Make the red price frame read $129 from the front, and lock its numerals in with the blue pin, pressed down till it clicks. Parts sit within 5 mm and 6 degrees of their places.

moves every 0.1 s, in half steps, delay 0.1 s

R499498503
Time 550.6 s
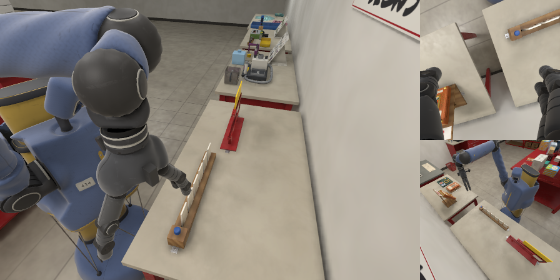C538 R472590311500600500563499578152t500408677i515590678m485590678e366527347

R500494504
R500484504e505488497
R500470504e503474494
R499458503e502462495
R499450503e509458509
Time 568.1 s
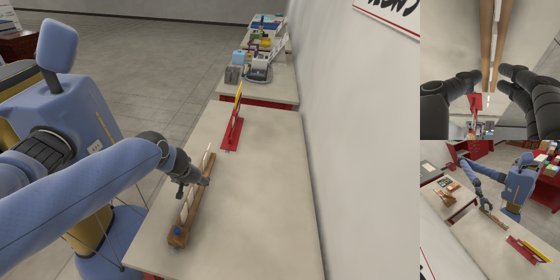C538 R486656383513586549403500526024t500476677i515522678m485523678e409564255

R489498483
hold
R499498503
hold
R498498501
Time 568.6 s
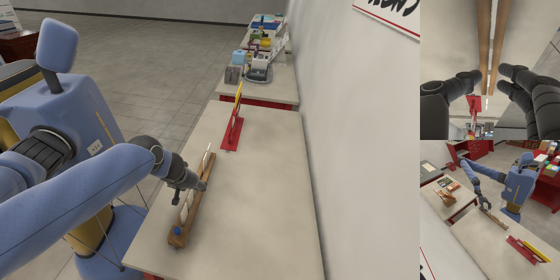C538 R485656381512587548403499525024t500476677i515522678m485523678e406565253

hold
hold
R501496502
hold
hold
hold
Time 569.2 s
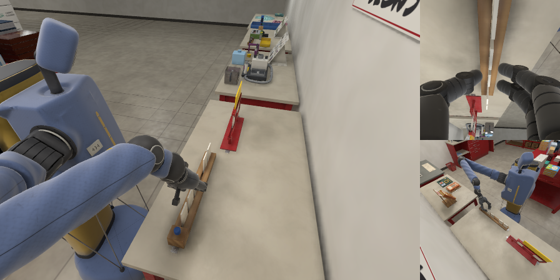C538 R485655381512587548403499525024t500476677i515522678m485523678e407565253

R495522496499500498500t500501500i500499500
R494548489t500506498i500495498m500496499
R494562489t500504500i500496500m500497500e506558477
R498560492t500504500i500495500m500496500e511564478
R498552496t500503501m500496501e507544483
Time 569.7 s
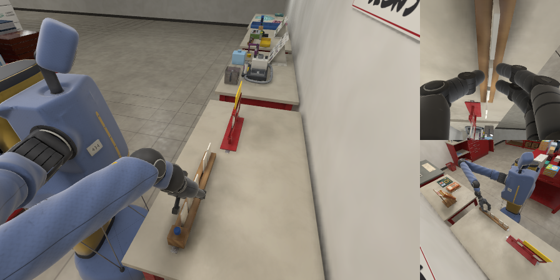C538 R485668378513587548403500525016t500480676i515518678m485520678e409574250

R498536501t500504500i500495500m500496500
R497518504499500498500t500505500i500495500m500495500
Rt500505500i500495500m500495500
Rt500505500i500495500m500495500
Rt500502500i500499500m500495500
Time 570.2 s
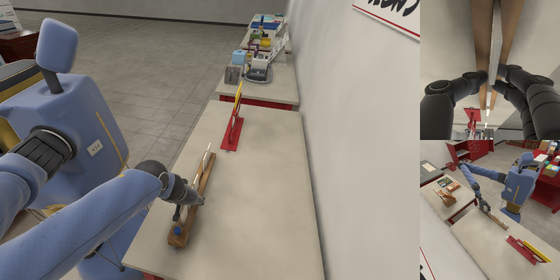C538 R484673378513587548403501525004t500486677i515513679m485513678e410577250

R499494503t500499500m500498500
R499472503t500511495i500491496m500493497
R499446503t500521490i500484493m500486493
R503422505t500527485i500479490m500481490e479472502
R513412511t500525486e486462507
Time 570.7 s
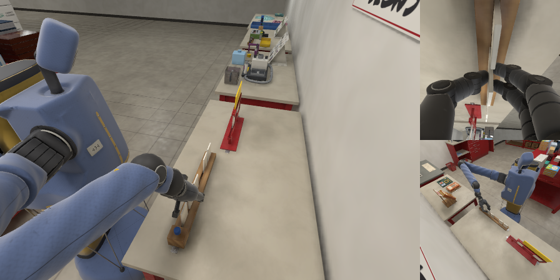C538 R485663378513587548403501525000t500489676i515511678m485511678e407573250

R536420526i500479490m500481491e516458523
R558438542t500524487e546458537
R566458563e569458550
R560472581e578460559
R548486597e583466565
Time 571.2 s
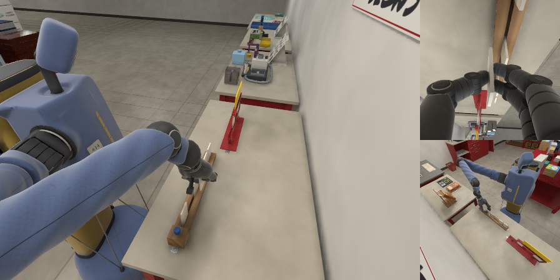C538 R499649391512587548403500525000t500489676i515511678m485511677e421560263

R540494603e584474567
R536498605e582480568
R538500604502502499500e580484571
R537500607e579488574
R537500607e576490578
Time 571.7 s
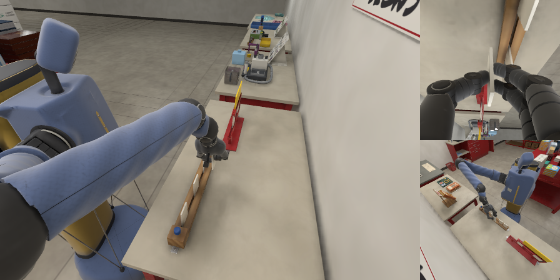C538 R509649419512587548403500525000t500489676i515511678m485511677e444552284

R536500605e570492579
R536500605e567496582
R538500604e566498583
R538500604e562500585
R537498607502500499500e559502587
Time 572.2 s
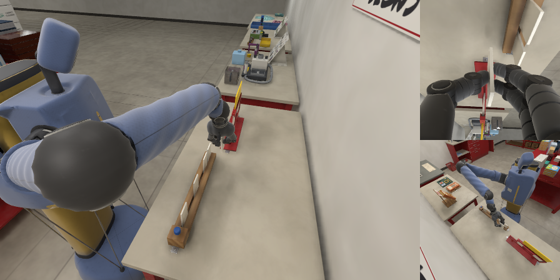C538 R520649447512587548403499525000t500489676i515511678m485511677e462549309

R536498605e553504590
R534500595e547508582
R531500585e540508572
R524498564e529508555
R515498542e518508536
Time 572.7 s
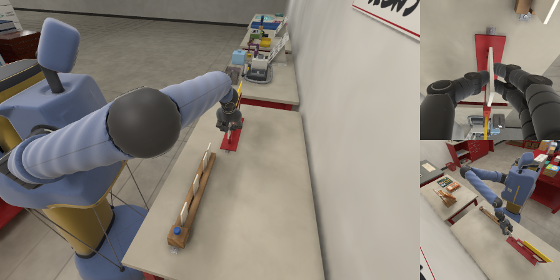C538 R529649471512587548403499525000t500489676i515511678m485511677e473549331

R507500521
hold
hold
hold
hold
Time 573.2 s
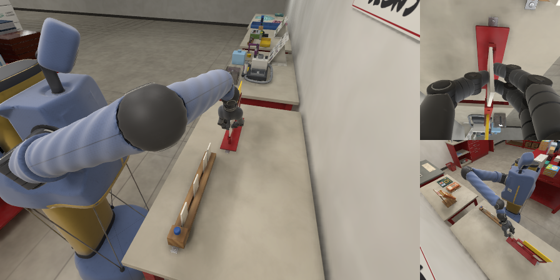C538 R530649473512587549403500525000t500489676i515511678m485511677e474549333

hold
R496498502
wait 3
R499504512500496504500
R501512520502494508500
R505516522501494506500
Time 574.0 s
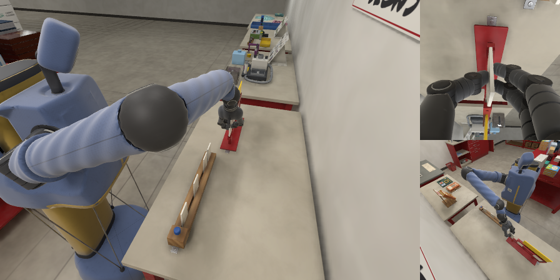C538 R530651475509587549403496523000t500489676i515511678m485511677e476551334

R504514521
R503510519500500500500
R500510518
R502512517
R502512517
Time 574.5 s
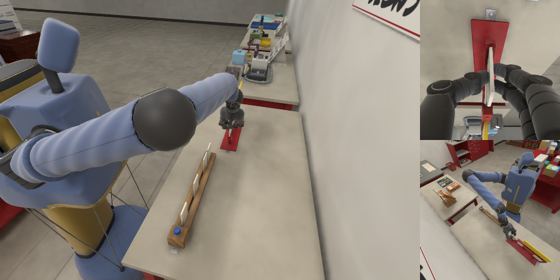C538 R531655479507587549403495522000t500489676i515511678m485511677e479554338

R502506512
hold
hold
hold
R500502513
R505502527e508502528
